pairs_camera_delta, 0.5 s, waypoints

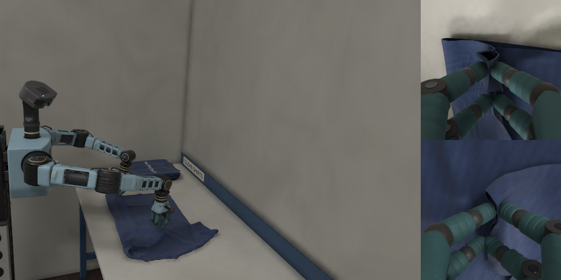R -238 407 1755, -9 96 27, -69 14 -71, 0, tips 18 -3 130, 19 13 130, -19 -1 129, -19 -12 130. L -526 297 2108, -31 94 18, 88 20 43, 0, tips 18 6 132, 19 -9 133, -19 -5 133, -19 10 132. Base. Camera 1750, 9 -96 -27

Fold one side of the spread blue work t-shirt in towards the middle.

R: position x=+7 y=+18 z=+8 rotation rx=+0.0 ry=+0.0 rz=-0.1 thumb thumb_x=+0 thumb_y=+15 thumb_z=-9 index index_x=+0 index_y=-24 index_z=-12 middle middle_x=+0 middle_y=-21 middle_z=-14 ring ring_x=+0 ring_y=+23 ring_z=-12 | L: position x=+2 y=+8 z=+3 rotation rx=-1.6 ry=-1.2 rz=+3.7 grip=+1 thumb thumb_x=+0 thumb_y=-17 thumb_z=-8 index index_x=+0 index_y=+25 index_z=-13 middle middle_x=+0 middle_y=+23 middle_z=-13 ring ring_x=+0 ring_y=-23 ring_z=-12 | base forward=+0 left=+0 turn_left=+0.0
